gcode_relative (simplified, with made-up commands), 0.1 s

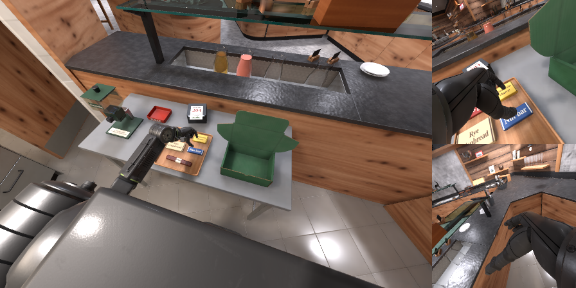R 478 -375 1445, 82 9 -57, 3 -99 -10, 81, tips 13 -10 103, 18 89 104, 3 90 105, -11 90 102, -24 88 86. L 492 254 905, 4 -36 -93, -100 0 -4, 29, tips 13 -11 105, 13 -68 105, 5 -37 63, -8 -33 55, -17 -33 50. Base. Head 17 56. Camera 120 21 1502, 53 17 -83, 30 -95 0

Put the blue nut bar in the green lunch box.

T2 G91 G1 X-2.4 Y1.3 Z-3.2 A0.1 B0.4 C0.1 S29.0
